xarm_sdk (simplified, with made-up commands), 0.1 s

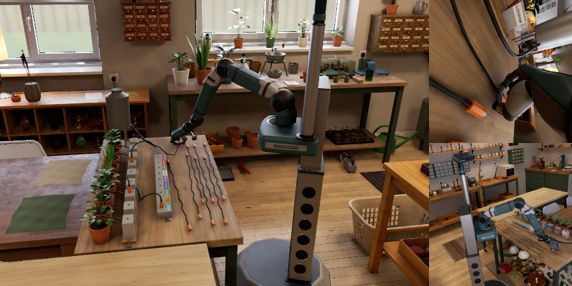R 659 -230 0, 11 -44 -89, 99 17 4, 0, tips 18 37 106, 20 54 108, 6 43 67. Base. Camera -10 1789 909, 20 -90 -39, -98 -22 1
arm.set_servo_cartesian([659.0, -230.1, -0.1, 177.6, 26.7, 98.4])
arm.set_gripper_position(0)
arm.move_thumb(17.9, 37.2, 105.7)
arm.move_index(20.0, 53.5, 107.9)
arm.move_middle(6.4, 43.4, 67.2)
base.move(0.0, 0.0, 0.0)

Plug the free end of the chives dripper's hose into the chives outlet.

arm.set_servo_cartesian([659.1, -230.6, -0.6, 177.6, 26.7, 98.5])
arm.set_gripper_position(3)
arm.move_thumb(18.9, 43.6, 102.9)
arm.move_index(20.5, 46.5, 104.0)
arm.move_middle(6.4, 43.4, 64.2)
base.move(0.2, 0.0, 0.0)
